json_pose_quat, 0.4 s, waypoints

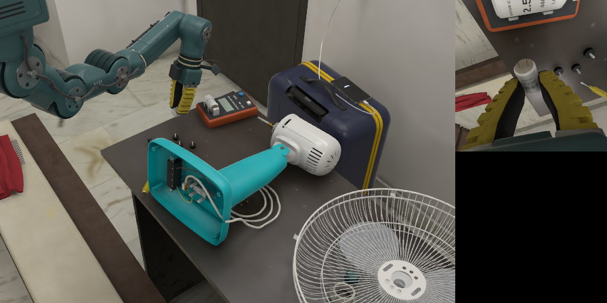R 435 153 803, -36 -8 -93, -3 -99 10, 19. Base. Camera -161 -921 1764, 43 60 -68, 81 -58 0
{"arm": {"position": [0.435, 0.153, 0.803], "rotation": [0.045, 0.982, -0.024, -0.180], "gripper": 0.019}, "base": [0.000, 0.000, 0.000]}

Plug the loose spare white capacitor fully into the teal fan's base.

{"arm": {"position": [0.433, 0.135, 0.834], "rotation": [0.054, 0.967, -0.248, -0.030], "gripper": 0.008}}
